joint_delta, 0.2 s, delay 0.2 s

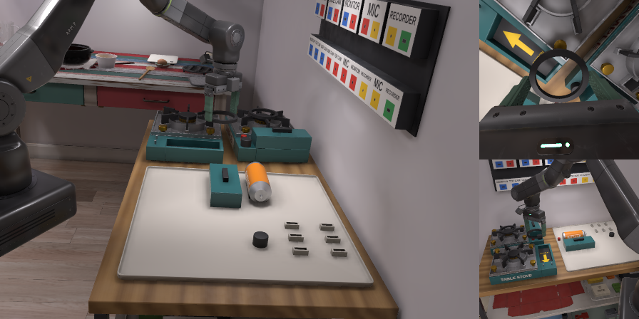R joints 18 50 64 0 66 -93, 622 -248 138, 0 0 -100, 97 -24 0, 98. Torso joints 439. Base. Camera -517 -817 532, 85 37 -39, 43 -90 10

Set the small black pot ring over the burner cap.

R393509487506504568490 B500500500
